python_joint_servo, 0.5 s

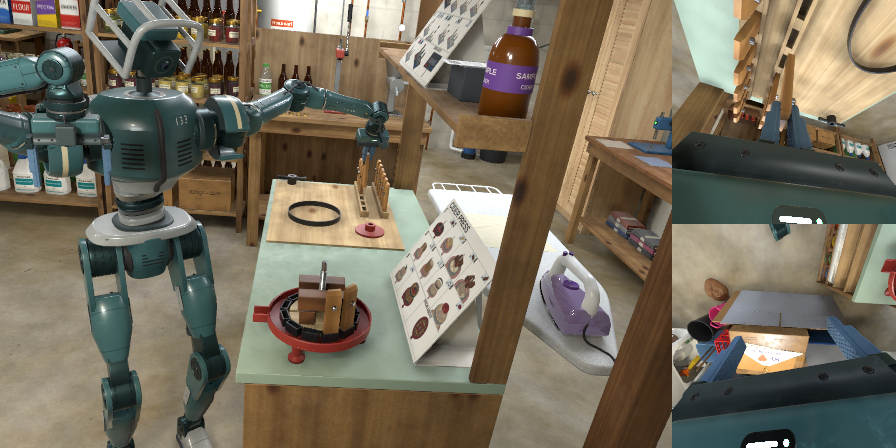R joints 133 54 -100 108 -58 106 -109, 372 -239 409, 0 0 -100, 26 97 0, 110. L joints 67 120 -91 55 -94 80 -86, -65 825 214, -39 18 -90, -39 -92 -1, 11. Torso joints 439. Base. Camera 1443 -400 798, -73 54 -41, 56 82 9
right.servo_j([2.314, 0.935, -1.747, 1.880, -1.018, 1.844, -1.899])
right.gripper.move(0.110)
left.servo_j([1.168, 2.103, -1.596, 0.962, -1.644, 1.388, -1.496])
left.gripper.move(0.011)
torso.move(0.439)
base.move(0.000, 0.000, 0.000)

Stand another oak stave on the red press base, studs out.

right.servo_j([2.315, 0.935, -1.746, 1.878, -1.016, 1.845, -1.899])
left.servo_j([1.071, 2.042, -1.393, 1.262, -1.563, 1.716, -0.712])
left.gripper.move(0.000)
